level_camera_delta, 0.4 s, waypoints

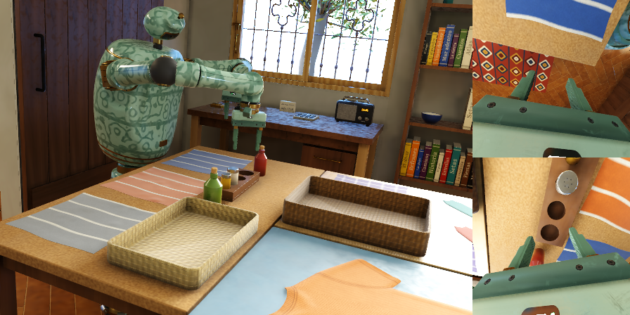R 65 363 1486, 0 100 0, -99 0 -12, 66. L 18 350 1952, -1 100 0, -91 -1 41, 60. Base. Camera 505, 2 26 96, 100 -8 0

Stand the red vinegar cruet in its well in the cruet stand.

R565493638500500500506 L500500500 B500500500
